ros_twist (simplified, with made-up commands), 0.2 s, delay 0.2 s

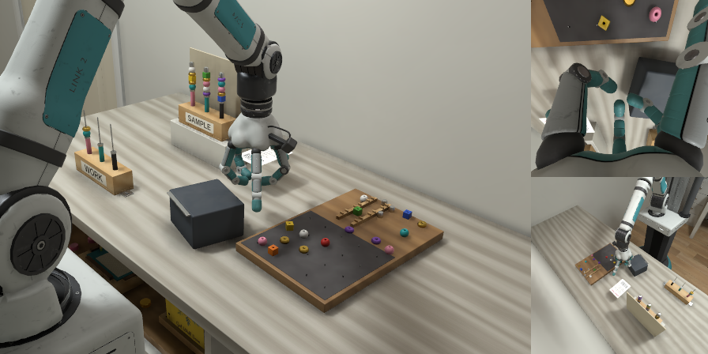R 589 146 95, 0 0 -100, -51 86 0, 23, tips 0 -19 133, 112 -37 129, 11 16 132, -11 15 133, -111 -36 131. Base. Camera -111 -565 622, 64 62 -46, 71 -70 3

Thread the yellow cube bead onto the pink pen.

twist: {linear: {x: 0.037, y: -0.133, z: -0.057}, angular: {x: -0.01, y: -0.03, z: 0.57}}
gripper: {position: 0.023}
thumb: {thumb_x: 0.000, thumb_y: 0.000, thumb_z: 0.000}
index: {index_x: 0.000, index_y: 0.000, index_z: 0.000}
middle: {middle_x: 0.000, middle_y: 0.000, middle_z: 0.000}
ring: {ring_x: 0.000, ring_y: 0.000, ring_z: 0.000}
little: {little_x: 0.000, little_y: 0.000, little_z: 0.000}
cmd_vel: {linear: {x: 0.000, y: 0.000}, angular: {z: 0.00}}
